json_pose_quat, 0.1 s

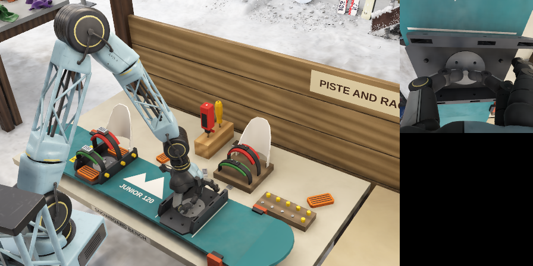R 445 -278 73, 6 -10 -99, 95 -29 9, 9, tips 0 -18 158, 30 105 171, 0 13 160, -30 105 171. Base. Camera -652 -810 1239, 75 33 -58, 36 -93 -6
{"arm": {"position": [0.445, -0.278, 0.073], "rotation": [0.058, 0.802, 0.595, -0.003], "gripper": 0.009, "thumb": [0.000, -0.018, 0.158], "index": [0.030, 0.105, 0.171], "middle": [0.000, 0.013, 0.160], "ring": [-0.030, 0.105, 0.171]}, "base": [0.000, 0.000, 0.000]}

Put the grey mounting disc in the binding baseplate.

{"arm": {"position": [0.445, -0.277, 0.070], "rotation": [0.044, 0.803, 0.594, 0.020], "gripper": 0.000, "thumb": [0.000, -0.016, 0.156], "middle": [0.000, 0.010, 0.159], "ring": [-0.030, 0.106, 0.171]}}
